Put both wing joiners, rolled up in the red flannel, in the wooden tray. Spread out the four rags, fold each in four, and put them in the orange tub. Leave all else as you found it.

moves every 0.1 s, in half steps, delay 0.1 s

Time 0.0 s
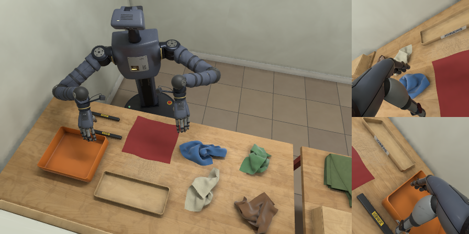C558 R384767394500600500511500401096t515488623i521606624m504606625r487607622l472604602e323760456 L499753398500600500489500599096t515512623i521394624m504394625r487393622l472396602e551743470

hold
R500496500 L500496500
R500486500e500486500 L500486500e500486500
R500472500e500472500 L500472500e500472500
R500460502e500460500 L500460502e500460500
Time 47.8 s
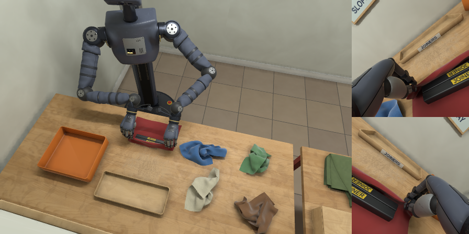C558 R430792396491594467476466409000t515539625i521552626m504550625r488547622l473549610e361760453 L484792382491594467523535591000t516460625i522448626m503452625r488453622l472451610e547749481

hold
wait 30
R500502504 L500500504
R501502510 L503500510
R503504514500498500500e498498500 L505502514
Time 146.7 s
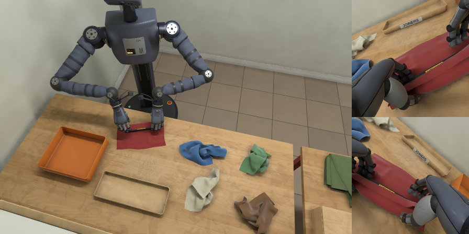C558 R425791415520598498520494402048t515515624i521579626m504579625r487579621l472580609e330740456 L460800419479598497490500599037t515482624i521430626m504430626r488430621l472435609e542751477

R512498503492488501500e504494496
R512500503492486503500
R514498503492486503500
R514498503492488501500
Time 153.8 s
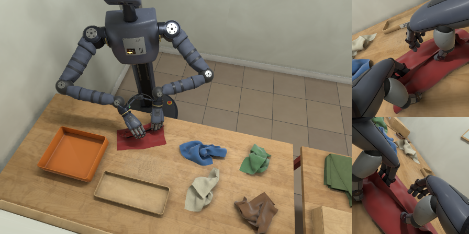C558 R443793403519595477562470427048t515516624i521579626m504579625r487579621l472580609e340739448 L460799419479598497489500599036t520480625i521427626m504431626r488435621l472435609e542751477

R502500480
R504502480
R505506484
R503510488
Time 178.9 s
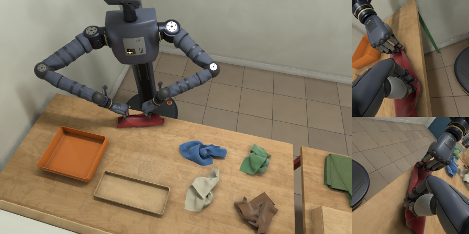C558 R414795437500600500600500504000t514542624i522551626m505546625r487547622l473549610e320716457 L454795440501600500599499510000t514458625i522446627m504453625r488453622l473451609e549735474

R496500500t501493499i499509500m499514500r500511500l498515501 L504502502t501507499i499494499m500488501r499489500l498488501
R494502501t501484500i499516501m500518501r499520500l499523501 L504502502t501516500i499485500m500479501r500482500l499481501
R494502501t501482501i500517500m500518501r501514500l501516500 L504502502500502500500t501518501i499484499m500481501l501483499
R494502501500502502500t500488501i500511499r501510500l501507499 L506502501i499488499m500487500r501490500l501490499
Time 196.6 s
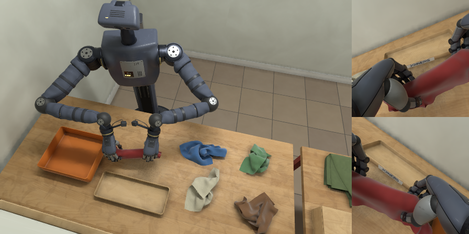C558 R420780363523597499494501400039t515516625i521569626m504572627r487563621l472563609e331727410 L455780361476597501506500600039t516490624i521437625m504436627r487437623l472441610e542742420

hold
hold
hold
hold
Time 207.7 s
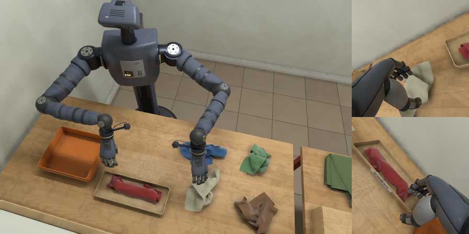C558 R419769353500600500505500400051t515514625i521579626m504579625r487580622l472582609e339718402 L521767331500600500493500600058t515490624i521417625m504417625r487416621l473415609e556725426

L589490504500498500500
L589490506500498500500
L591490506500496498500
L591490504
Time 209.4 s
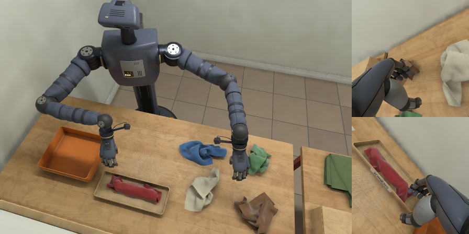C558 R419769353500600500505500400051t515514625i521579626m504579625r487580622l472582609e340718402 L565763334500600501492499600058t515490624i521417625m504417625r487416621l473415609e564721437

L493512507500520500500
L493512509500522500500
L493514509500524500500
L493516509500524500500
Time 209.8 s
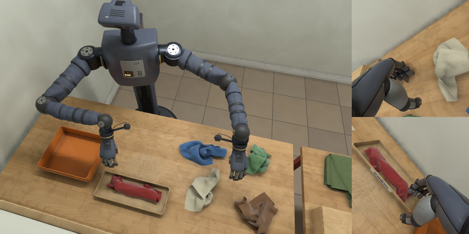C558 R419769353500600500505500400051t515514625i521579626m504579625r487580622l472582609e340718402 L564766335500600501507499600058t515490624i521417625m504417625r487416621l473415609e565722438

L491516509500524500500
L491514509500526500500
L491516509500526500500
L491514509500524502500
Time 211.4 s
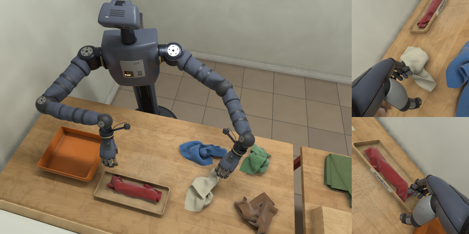C558 R419769353500600500505500400051t515514625i521579626m504579625r487580622l472582609e340718402 L556779343500600500573500568058t515490624i521417625m504417625r487416621l473415609e561729434

L491516509500524500500
L491514509500524500500e491498485
L491516511502524500500
L493516509500524500500
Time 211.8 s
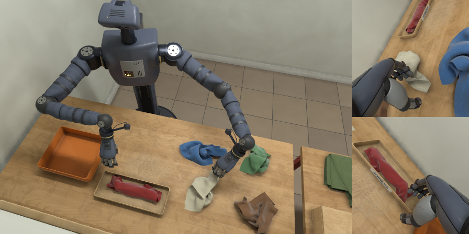C558 R419769353500600500505500400051t515514625i521579626m504579625r487580622l472582609e340718402 L555782345500600500584500554058t515490624i521417625m504417625r487416621l473415609e558730431

L493520509500524500500
L493522509500524500500
L495524507502526500500
L495526507502526500500
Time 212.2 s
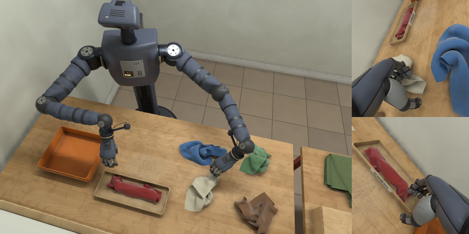C558 R419769353500600500505500400051t515514625i521579626m504579625r487580622l472582609e340718402 L553787347500600500593500538058t515490624i521417625m504417625r487416621l473415609e555731427

L493530507500522500500
L495540507500516500500
L498546504500508500500
L500542500
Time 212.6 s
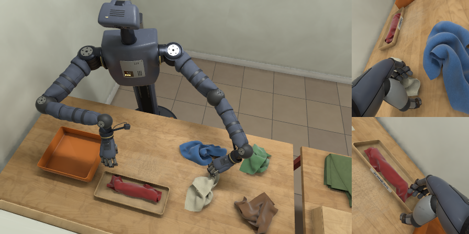C558 R419769353500600500505500400051t515514625i521579626m504579625r487580622l472582609e340718402 L552794348500600500597500524058t515490624i521417625m504417625r487416621l473415609e549733422

L500532500
L500516500
hold
hold
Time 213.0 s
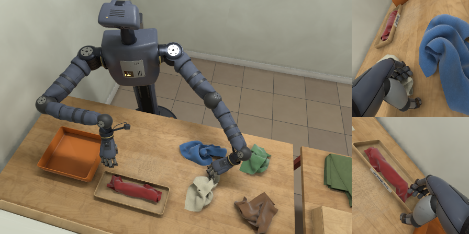C558 R419769353500600500505500400051t515514625i521579626m504579625r487580622l472582609e340718402 L552800348500600500597500523058t515490624i521417625m504417625r487416621l473415609e545734418

hold
Lt500495500i500505500m500505500r500505500l500507500
hold
L500500500500502500500t500495500i500505500m500505500r500505500l500506500
Lt500496500i500505500m500505500r500505500l500506500
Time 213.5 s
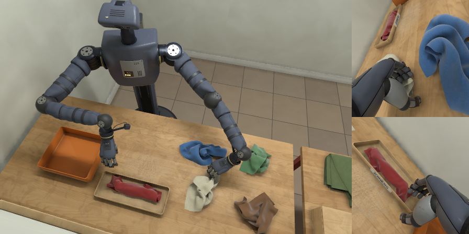C558 R419769353500600500505500400051t515514625i521579626m504579625r487580622l472582609e340718402 L552800348500600500597500523050t515486624i521421625m504421626r487420621l473421609e545734418

Lt500496500i500505500m500506500r500505500l500506500
Lt500496500i500505500m500505500r500505500l500506500
Lt500496500i500505500m500506500r500505500l500505500
Lt500496500i500505500m500506500r500505500l500505500
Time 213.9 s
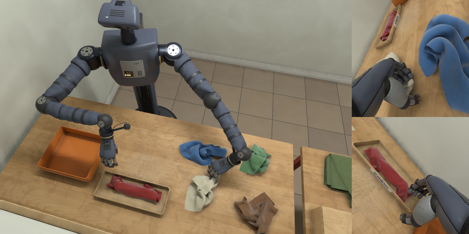C558 R419769353500600500505500400051t515514625i521579626m504579625r487580622l472582609e340718402 L552800348500600500597500523039t515481624i521427625m504427626r487426621l473428609e544734418

Lt500496500i500505500m500506500r500505500l500505500
Lt500495500i500505500m500506500r500505500l500505500
Lt500495500i500505500m500506500r500505500l500504500
Lt499495500i500505500m500506500r500505500l500504500
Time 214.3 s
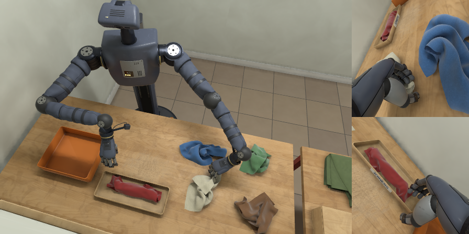C558 R419769353500600500505500400051t515514625i521579626m504579625r487580622l472582609e340718402 L552800348500600500597500523027t516476625i521433625m504435626r487433621l473434609e544734418

Lt499495500i500505500m500506500r500505500l500504500
Lt500495500i500505500m500506500r500505500l500504500
Lt500495500i500505500m500506500r500505500l500504500
Lt500495500i500505500m500506500r500505500l500504500
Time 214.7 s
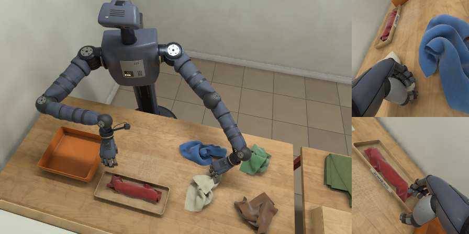C558 R419769353500600500505500400051t515514625i521579626m504579625r487580622l472582609e340718402 L552800348500600500597500523014t515470625i521440625m504442626r487439621l472439609e544734418

Lt500495500i500505500m500506500r500505500l500504500
Lt500495500i500506500m500506500r500505500l500504500
Lt500494500i500506500m500506499r500505500l500504500
Lt500494499i500506499m500505499r500505500l500504500
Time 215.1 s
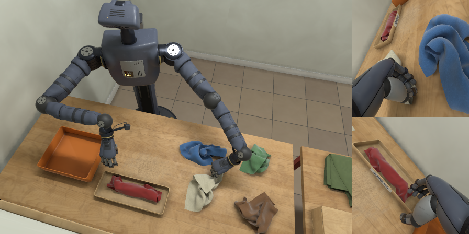C558 R419769353500600500505500400051t515514625i521579626m504579625r487580622l472582609e340718402 L552800348500600500597500523002t515465625i521446626m504449626r487446622l472444609e544734418

Lt500493499i500507498r500505500l500504500
Lt500494499m500502499r500505500l500505500
Lt501491497m501503498
Lt502485495i499508497m501505497
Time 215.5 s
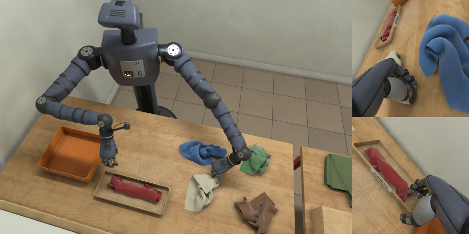C558 R419769353500600500505500400051t515514625i521579626m504579625r487580622l472582609e340718402 L552800348500600500597500523000t514464625i522449626m503451626r487452622l472450609e544734418

Lt502481493i498510496m501507497
hold
Lt502482494
hold
hold
Li500509497
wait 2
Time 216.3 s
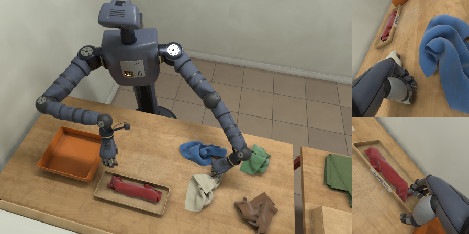C558 R419769353500600500505500400051t515514625i521579626m504579625r487580622l472582609e340718402 L552800348500600500597500523000t515463625i521450626m504451626r487453622l472451609e544734418

hold
Lt502481494
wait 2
Li498509496
Lt502481493
hold
L500500500
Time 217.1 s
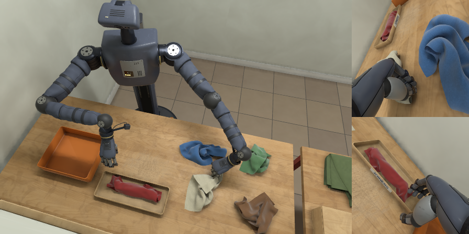C558 R419769353500600500505500400051t515514625i521579626m504579625r487580622l472582609e340718402 L552800348500600500597500523000t515463625i520449626m504451627r487453622l472451609e544734418

hold
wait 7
L502488504
L505476508500498498500
L509470509500492500500
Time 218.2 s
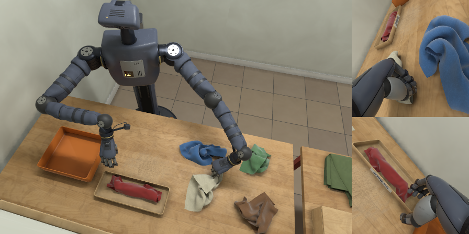C558 R419769353500600500505500400051t515514625i521579626m504579625r487580622l472582609e340718402 L552798348500600500597500523000t515463625i520449626m504451627r487453622l472451609e545734419

L508470505500486500500
L510472499500482500500
L510478495500482500500
L510480495500480502500
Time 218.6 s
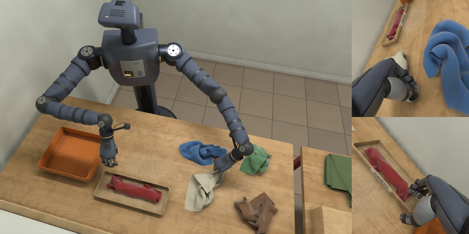C558 R419769353500600500505500400051t515514625i521579626m504579625r487580622l472582609e340718402 L554792349501600500594499533000t514463625i520449626m504451627r487453622l472451609e552734426

L510480495500480502500e520488520
L510480497498480500500e524488520
L510480497500480500500
L510480495500480500500
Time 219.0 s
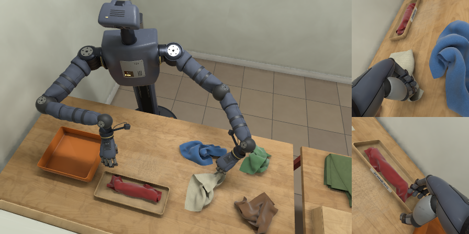C558 R419769353500600500505500400051t515514625i521579626m504579625r487580622l472582609e340718402 L556788348500600500589500546000t514463625i520449626m504451627r487453622l472451609e557732430

L510482495500480500500
L510484495498482500500
L508484497498484500500
L506488497500488500500
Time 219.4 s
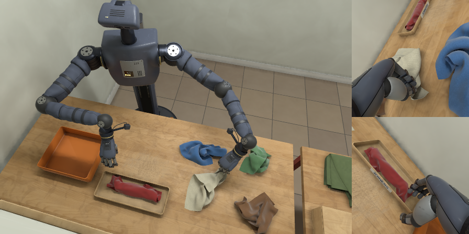C558 R419769353500600500505500400051t515514625i521579626m504579625r487580622l472582609e340718402 L558784347500600500581500558000t514463625i520449626m504451627r487453622l472451609e559731433

L504490498500492500500
L500494498500496500500
L500498500
hold
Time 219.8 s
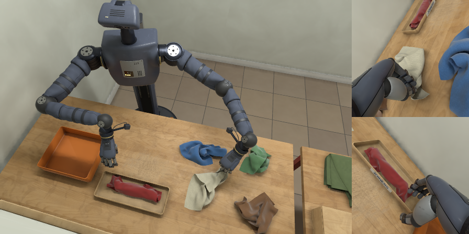C558 R419769353500600500505500400051t515514625i521579626m504579625r487580622l472582609e340718402 L559783346500600500578500563000t514463625i520449626m504451627r487453622l472451609e561730435

hold
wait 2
R500498500500494500500t500498500i500502500m500503500r500502500l500503500 L493484495500496500500
R500494502500488500500t500497500i500504500m500504500r500504500l500504500 L487466487500494500500
R500492502500482500500t500497500 L480450482500492500500
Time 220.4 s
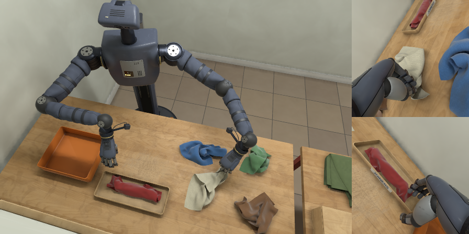C558 R419769353500600500506500400051t515513625i521580626m504580625r487581622l472583609e339718402 L559782346500600500577500563000t514463625i520449626m504451627r487453622l472451609e561730435

R500492502500478498500e483488510 L476440478500490500500
R500490502500476498500 L474434476500488500500
R500490502500474500500 L472432474500488500500
R502490502500472500500 L472432474500488500500
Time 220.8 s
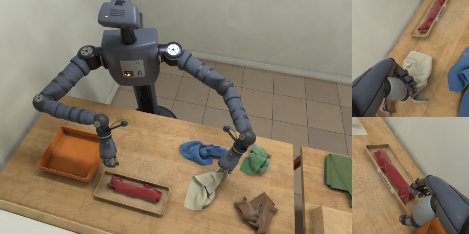C558 R419767353500600500522500402057t515511625i521583626m504583625r487584622l472586609e336716404 L554769341500600500573500569000t514463625i520449626m504451627r487453622l472451609e561725433

R502490502500474500500 L472432474500488500500
R500490502500474500500 L468432479500490500500
R500490502500474500500 L462434483500490500500
R500490504500474500500 L455436492500490500500
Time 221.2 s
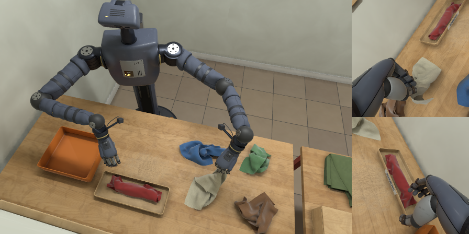C558 R419765354500600500541500409057t515511625i521583626m504583625r487584622l472586609e333715406 L548755336500600500566500575000t514463625i520449626m504451627r487453622l472451609e559720429

R500490504500474500500 L450440498500492500500
R500490502500474498500 L444446505500494500500e502478498
R502488502500472498500 L441450509500494500500e502480498
R500488502500472500500 L441450511e500480496
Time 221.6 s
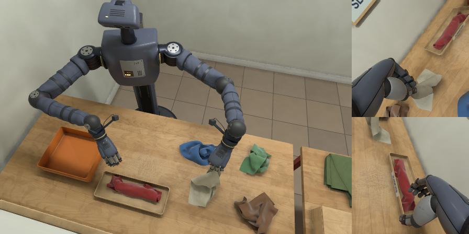C558 R420763354500600500558500419057t515511625i521583626m504583625r487584622l472586609e331714407 L537742335500600500562500579000t514463625i520449626m504451627r487453622l472451609e559716428

R500490502500474500500 L441450511500496500500
R500490502500474500500 L441452511500494500500
R500490504500474500500 L441452511500494500500
R502492502500476500500 L445454511
